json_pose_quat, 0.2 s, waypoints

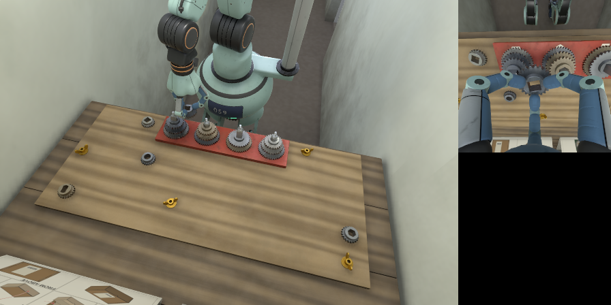R 246 -73 132, 0 -1 -100, 51 86 -1, 29, tips 0 -24 133, 20 12 132, -17 10 131. Base. Camera 805 176 730, -58 -11 -81, -24 97 3
{"arm": {"position": [0.246, -0.073, 0.132], "rotation": [0.004, 0.266, 0.964, -0.005], "gripper": 0.029, "thumb": [0.000, -0.024, 0.133], "index": [0.020, 0.012, 0.132], "middle": [-0.017, 0.010, 0.131]}, "base": [0.000, 0.000, 0.000]}

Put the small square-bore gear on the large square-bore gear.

{"arm": {"position": [0.249, -0.011, 0.132], "rotation": [0.005, 0.314, 0.949, 0.000], "gripper": 0.014, "thumb": [0.000, -0.009, 0.123], "index": [0.001, 0.000, 0.117], "middle": [0.000, 0.000, 0.119]}}
